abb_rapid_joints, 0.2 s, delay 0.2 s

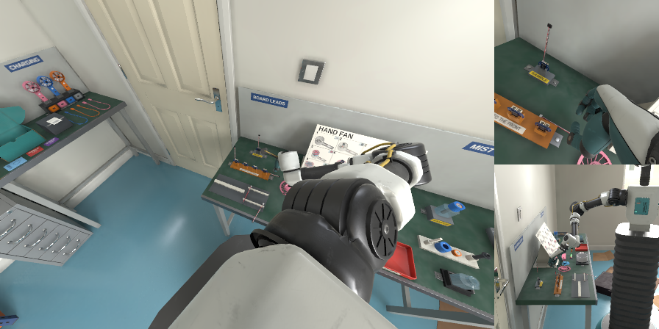R joints -48 66 107 4 -51 126, 271 -537 861, 17 9 -98, 34 -94 -3, 5, tips 18 32 106, 18 62 108, 6 44 74, -10 40 66, -22 39 60. Torso joints 444. Base. Head -48 52. Camera 40 -62 1540, 41 -45 -79, -74 -67 0
MoveAbsJ [-48.3,66.2,107.1,3.7,-51.4,125.7], vmax, fine, tool0;
g_MoveTo 5.4;
Set_thumb [17.5,32.2,106.4];
Set_index [18.1,61.6,107.5];
Set_middle [6.4,43.7,74.4];
Set_ring [-9.9,40.2,65.8];
Set_little [-21.5,39.1,59.8];
Set_torso [444.3];
Set_base [0.0,0.0,0.0];
Set_head [-48.0,52.0];

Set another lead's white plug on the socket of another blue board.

MoveAbsJ [-41.7,52.9,103.6,-2.5,-52.8,117.5], vmax, fine, tool0;
g_MoveTo 5.0;
Set_thumb [17.5,32.8,106.3];
Set_index [18.1,61.6,107.4];
Set_middle [6.3,44.1,74.2];
Set_ring [-9.9,39.6,65.7];
Set_little [-21.2,39.1,60.4];
